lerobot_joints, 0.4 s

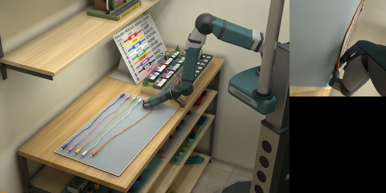R joints -47 63 112 -60 -70, 482 418 833, 85 9 -52, -10 99 0, 1, tips 18 34 106, 18 57 108, 7 43 71. Torso joints 697. Base. Camera -1200 1541 2102, 71 -47 -52, -55 -84 0
{"j1.pos": -47.3, "j2.pos": 62.7, "j3.pos": 111.5, "j4.pos": -60.0, "j5.pos": -70.0, "grip.pos": 1, "thumb_x.pos": 17.6, "thumb_y.pos": 34.0, "thumb_z.pos": 106.1, "index_x.pos": 18.5, "index_y.pos": 57.3, "index_z.pos": 108.0, "middle_x.pos": 6.7, "middle_y.pos": 43.5, "middle_z.pos": 70.6, "t1.pos": 697.1, "forward.pos": 0.0, "left.pos": 0.0, "turn_left.pos": 0.0}

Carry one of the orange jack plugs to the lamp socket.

{"j1.pos": -46.6, "j2.pos": 55.3, "j3.pos": 116.7, "j4.pos": -57.4, "j5.pos": -66.1, "grip.pos": 0, "thumb_x.pos": 18.6, "thumb_y.pos": 36.6, "thumb_z.pos": 104.5, "index_x.pos": 19.4, "index_y.pos": 53.3, "index_z.pos": 106.5, "middle_x.pos": 6.7, "middle_y.pos": 43.5, "middle_z.pos": 65.8, "t1.pos": 697.3, "forward.pos": 0.0, "left.pos": 0.0, "turn_left.pos": 0.0}
